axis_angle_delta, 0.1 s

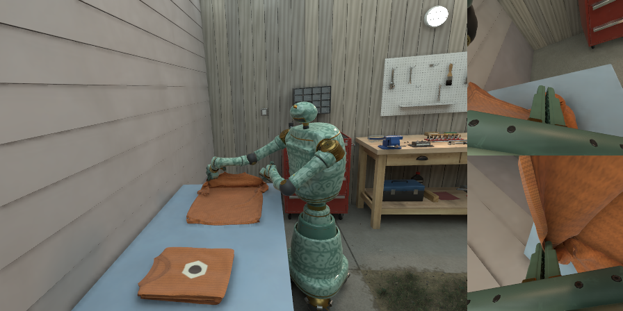R 654 -449 77, 24 -61 -76, -19 74 -65, 2. L 270 -272 74, -9 -84 -54, -68 45 -58, 3. Base. Camera 961 1329 723, -27 -93 -25, -95 30 -7

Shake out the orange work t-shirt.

right position: 0.1 0.1 -0.1; rotation: -0.74 0.13 0.66 0.2; gripper: 0.0
left position: 0.1 0.1 0.0; rotation: -0.33 0.73 0.59 0.2; gripper: 0.0
base: -1.3 -2.4 -0.1
